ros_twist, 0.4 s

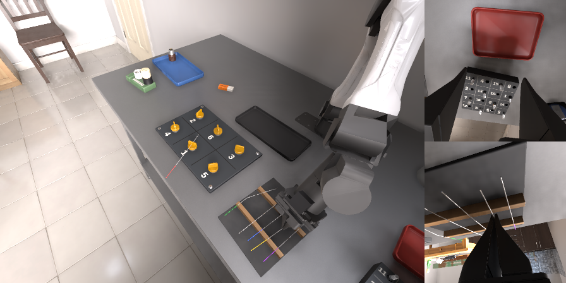R 419 -184 23, 58 -6 -81, 12 99 1, 1. L 259 48 138, 2 -4 -100, 4 100 -3, 75. Camera 646 -159 496, -40 -52 -75, -78 62 -1

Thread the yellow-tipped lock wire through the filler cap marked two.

right_twist: {linear: {x: -0.003, y: -0.008, z: 0.004}, angular: {x: -0.02, y: 0.04, z: 0.00}}
right_gripper: {position: 0.000}
left_twist: {linear: {x: 0.000, y: 0.000, z: 0.000}, angular: {x: 0.00, y: 0.00, z: 0.00}}
left_gripper: {position: 0.075}
